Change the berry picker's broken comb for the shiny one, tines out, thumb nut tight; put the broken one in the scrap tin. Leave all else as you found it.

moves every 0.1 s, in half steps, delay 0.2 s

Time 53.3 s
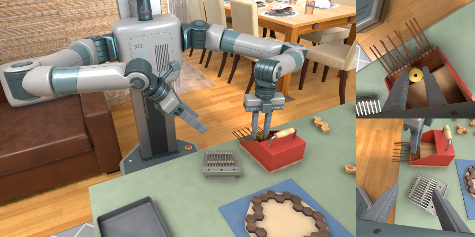C533 R510621427562576517527500404071e384573427 L566654448500600500600500510029e613602517

L499496501500364500500
L499496501500362500500
L499496501500364500500
L499496501500364500500
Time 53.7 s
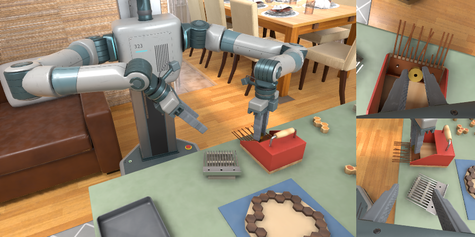C533 R510621427562576517527500404071e384573427 L566654448500600500553500585029e612603517

L499496501500364500500
L499496501500362500500
L499496501500370500500e499504499
L499496501500408500500
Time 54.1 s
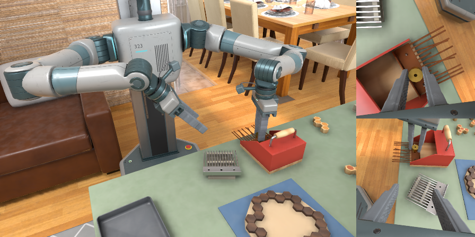C533 R510621427562576518527500404071e384573427 L566654448500600500484500599029e612604517

hold
hold
hold
hold
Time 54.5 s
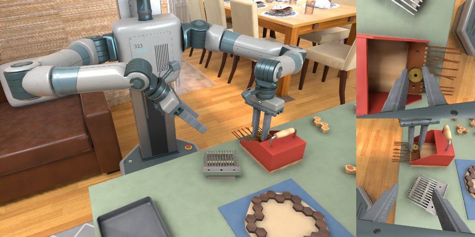C533 R510621427562576517527500404071e384573427 L566654448500600500439500579029e612605517

L499496501500500500510
L499496501500500500508
hold
hold
L497500503500506500500
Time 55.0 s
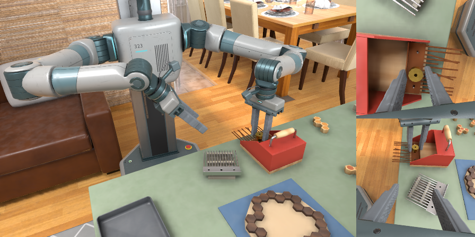C533 R510621427562576517527500404071e384573427 L566654448500600500438500579037e612604517

L497500503500544500500
L499498501500588500500
L499498501500622500500
L499498501500632500500
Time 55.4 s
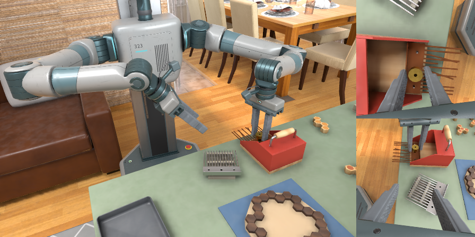C533 R510621427562576517527500404071e384573427 L566654448500600501444499583037e612604517

L499498501500636500500
L499498501499636501500
L499496501499636501500
L499498501499636501500
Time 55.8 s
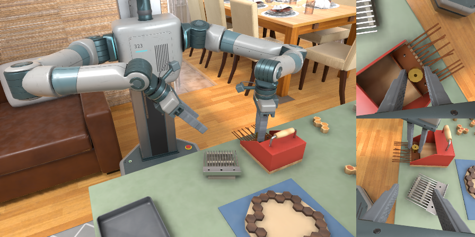C533 R510621427562576518527500404071e384573427 L566654448500600501525499597037e612603517

L499498501499636499500e501488499
L499498501499636499500
L497496500500636500500
L497496500500636500500
